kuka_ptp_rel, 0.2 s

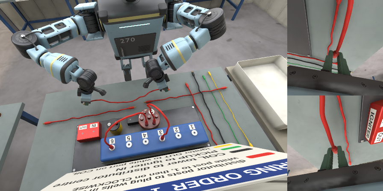R joints 126 55 -120 118 -102 90 -25, 430 -347 91, 1 -38 -93, 100 -2 2, 14. L joints 129 15 -122 107 -82 83 -4, 423 132 91, 1 39 -92, -100 -2 -2, 14. Torso joints 450. Base. Camera 876 -50 765, -54 5 -84, 16 99 -4

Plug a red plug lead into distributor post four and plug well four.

R: PTP_REL {A1 1.01, A2 3.14, A3 3.62, A4 -1.46, A5 5.72, A6 -2.86, A7 -3.91}
R: GRIP(0.4)
L: PTP_REL {A1 1.06, A2 6.01, A3 2.99, A4 1.80, A5 0.68, A6 -3.43, A7 -3.31}
L: GRIP(0.0)
